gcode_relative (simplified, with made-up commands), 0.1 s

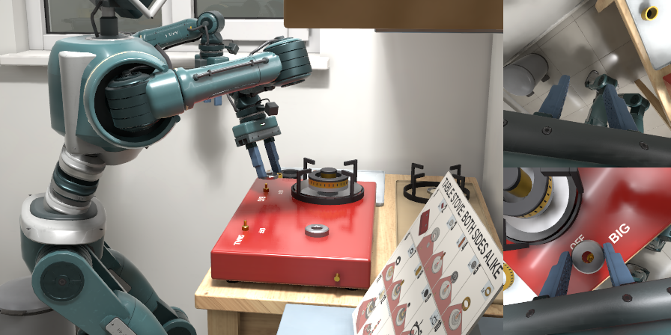R 380 20 128, 22 -31 -93, -83 -56 -1, 43. L 328 399 234, 0 1 -100, 33 -95 -1, 46. Base. Camera -94 -1648 602, 24 93 -26, 97 -25 -1

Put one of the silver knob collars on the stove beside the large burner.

T1 G91 G1 X-1.5 Y1.3 Z-6.7 A0.0 B0.0 C0.0 S38.2
